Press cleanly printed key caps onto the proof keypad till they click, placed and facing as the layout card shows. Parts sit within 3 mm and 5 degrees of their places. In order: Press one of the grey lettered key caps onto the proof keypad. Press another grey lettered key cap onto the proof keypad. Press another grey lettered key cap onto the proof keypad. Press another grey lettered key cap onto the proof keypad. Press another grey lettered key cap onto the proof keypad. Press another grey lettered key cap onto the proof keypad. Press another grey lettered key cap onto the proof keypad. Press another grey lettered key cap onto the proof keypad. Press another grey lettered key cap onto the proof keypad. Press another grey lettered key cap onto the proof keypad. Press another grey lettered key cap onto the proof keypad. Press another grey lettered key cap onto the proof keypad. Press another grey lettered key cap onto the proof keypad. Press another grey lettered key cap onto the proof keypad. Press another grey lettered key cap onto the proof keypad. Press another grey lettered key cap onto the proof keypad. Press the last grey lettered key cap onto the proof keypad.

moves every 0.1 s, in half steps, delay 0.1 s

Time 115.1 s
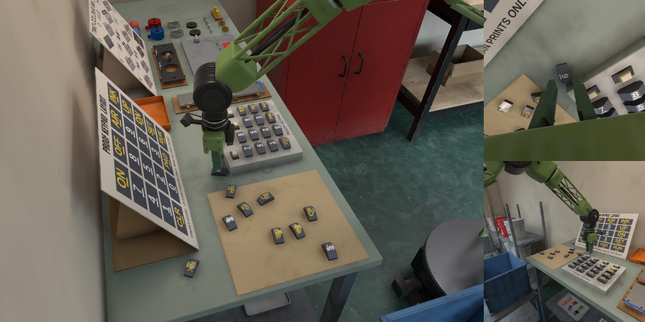C545 R487685427501600500510500599027e579552431

hold
hold
R500506500
R498512500
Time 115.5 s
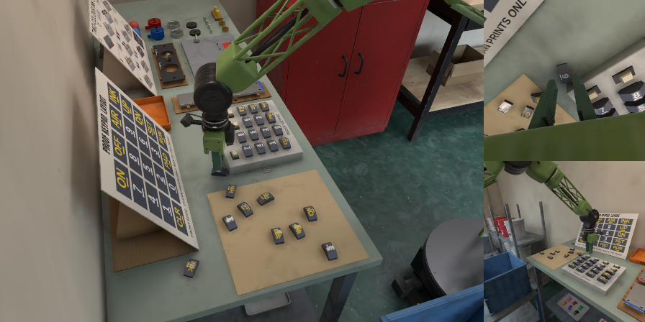C545 R487686427500600500510500600027e579552431

R498520500
R500526500
R502530500
R500528500
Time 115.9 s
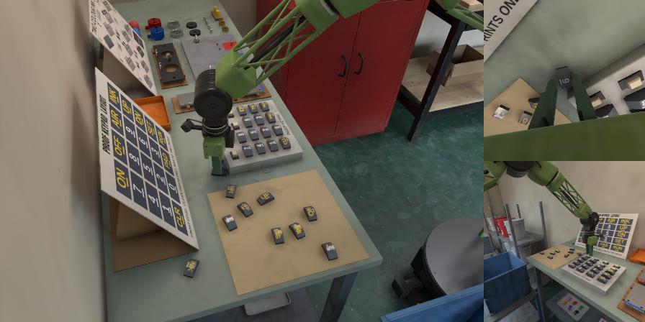C545 R487691427500600500510500600027e577555431

R500520500
R500510500500500500483
R500504500
hold
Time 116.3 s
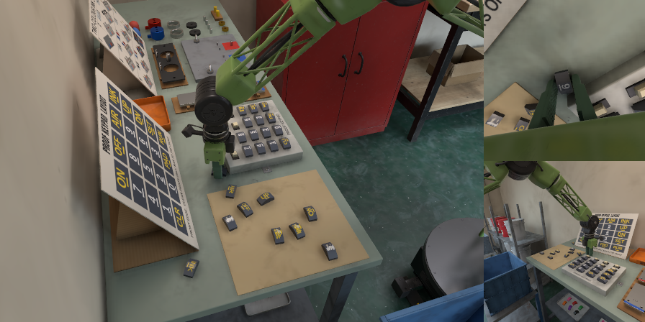C545 R487694427500600500510500600024e576557431

hold
hold
hold
R500498500
R500480500
